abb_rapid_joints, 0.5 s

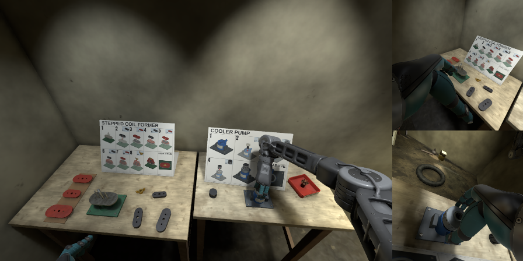R joints 52 67 -70 53 -68 97 38, 404 -580 86, 1 0 -100, -53 85 -1, 69, tips 15 5 125, 23 89 126, 6 89 125, -10 40 66. L joints 27 25 -38 139 12 -94 87, 460 38 330, 26 -57 -78, -93 -36 -4, 96, tips 15 12 123, 21 -106 124, 4 -106 125, -13 -107 122. Torso joints 422. Base. Camera 228 -53 799, 62 -48 -62, -61 -79 0
T_ROB_R: MoveAbsJ [51.6,67.4,-69.9,52.9,-68.1,97.3,38.4], vmax, fine, tool0;
T_ROB_R: g_MoveTo 69.3;
T_ROB_R: Set_thumb [15.3,4.6,124.6];
T_ROB_R: Set_index [23.3,89.1,125.7];
T_ROB_R: Set_middle [6.1,88.7,125.1];
T_ROB_R: Set_ring [-9.8,39.9,65.9];
T_ROB_L: MoveAbsJ [27.2,24.6,-37.7,138.5,12.3,-94.3,86.9], vmax, fine, tool0;
T_ROB_L: g_MoveTo 96.0;
T_ROB_L: Set_thumb [15.0,12.0,123.1];
T_ROB_L: Set_index [21.1,-105.6,124.2];
T_ROB_L: Set_middle [4.0,-106.2,125.3];
T_ROB_L: Set_ring [-12.6,-106.9,121.5];
Set_torso [421.5];
Set_base [0.0,0.0,0.0];

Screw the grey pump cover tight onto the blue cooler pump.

T_ROB_R: MoveAbsJ [57.8,66.0,-78.8,68.1,-97.6,104.9,-2.7], vmax, fine, tool0;
T_ROB_R: g_MoveTo 69.6;
T_ROB_R: Set_thumb [15.9,4.3,124.7];
T_ROB_R: Set_index [23.3,88.9,125.7];
T_ROB_R: Set_middle [6.1,89.6,125.1];
T_ROB_R: Set_ring [-9.9,40.4,65.4];
T_ROB_L: MoveAbsJ [27.2,24.6,-37.7,138.6,12.4,-94.3,87.0], vmax, fine, tool0;
